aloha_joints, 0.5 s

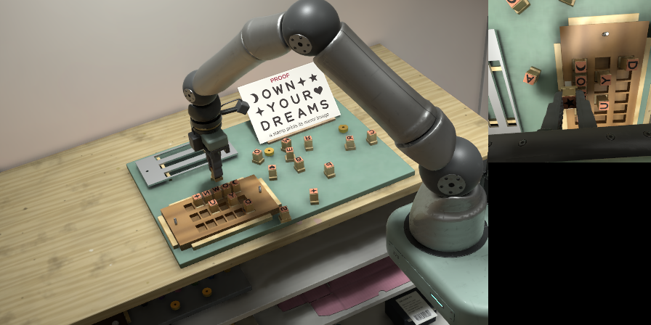R joints 35 35 -21 99 16 49 -65, 378 -413 100, 0 0 -100, -3 100 0, 17. Torso joints 513. Base. Camera 726 836 1107, -25 -75 -61, -91 40 -12
[0.610, 0.619, -0.372, 1.723, 0.283, 0.854, -1.141, 0.15, 0.513, 0.000, 0.000, 0.000]

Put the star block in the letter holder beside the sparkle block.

[0.520, 0.712, -0.348, 1.563, 0.292, 0.916, -0.980, 0.00, 0.513, 0.000, 0.000, 0.000]
